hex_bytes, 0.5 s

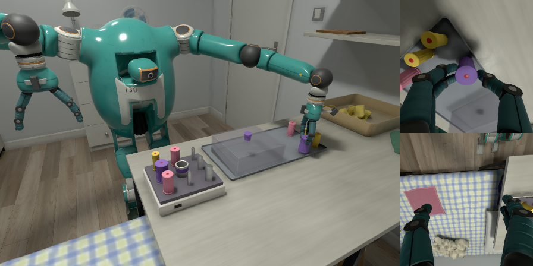R -420 276 601, 0 100 0, 91 0 42, 126, tips 0 -75 146, 12 74 147, -12 74 147. L 420 440 801, 0 100 0, -22 0 -97, 34, tips 0 27 145, 12 -24 146, -12 -24 147. Base. Camera 1310, 0 46 89, 100 0 0

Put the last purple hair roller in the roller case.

8008008008008008000008008008008008008008008008005F69FD41B800800800DBB8007D17F28008277F880082F7ED800800800
